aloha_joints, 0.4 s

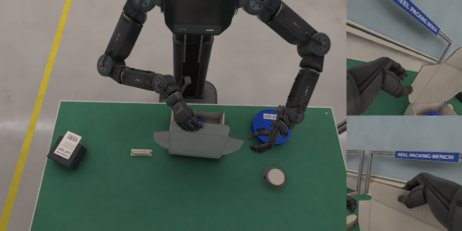R joints 39 33 -50 120 10 -43 76, 536 13 319, 39 69 -61, 83 3 55, 0, tips 14 35 103, 18 45 105, 4 43 104, -10 40 100, -23 41 92. L joints 37 63 -62 87 0 27 131, 549 232 197, 9 -94 -34, -98 -3 -18, 24, tips 13 -21 104, 18 -58 105, 3 -58 105, -10 -58 102, -23 -60 92. Torso joints 826. Base. Camera 891 -56 1194, -41 -3 -91, -4 100 -1
[0.651, 1.096, -1.079, 1.512, -0.002, 0.472, 2.287, 0.29, 0.013, -0.021, 0.104, 0.018, -0.058, 0.105, 0.003, -0.058, 0.105, -0.010, -0.058, 0.102, -0.023, -0.060, 0.092, 0.675, 0.576, -0.874, 2.100, 0.166, -0.755, 1.331, 0.00, 0.014, 0.035, 0.103, 0.018, 0.045, 0.105, 0.004, 0.043, 0.104, -0.010, 0.040, 0.100, -0.023, 0.041, 0.092, 0.826, 0.000, 0.000, 0.000]

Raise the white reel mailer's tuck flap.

[0.658, 1.092, -1.084, 1.505, -0.007, 0.472, 2.293, 0.29, 0.013, -0.021, 0.104, 0.018, -0.057, 0.105, 0.003, -0.059, 0.105, -0.010, -0.059, 0.102, -0.023, -0.059, 0.092, 0.376, 0.486, -0.742, 2.068, -0.311, -0.386, 1.327, 0.00, 0.017, 0.063, 0.087, 0.016, 0.028, 0.096, 0.004, 0.038, 0.101, -0.010, 0.040, 0.101, -0.023, 0.041, 0.091, 0.825, 0.000, 0.000, 0.000]
